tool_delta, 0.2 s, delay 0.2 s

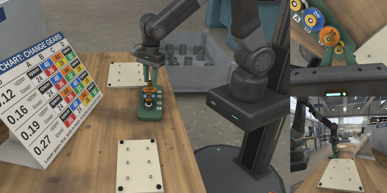R 23 458 917, 0 100 0, -78 0 62, 29. Camera 529, 0 50 86, 100 0 0

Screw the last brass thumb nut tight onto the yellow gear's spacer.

R501501494500500396500
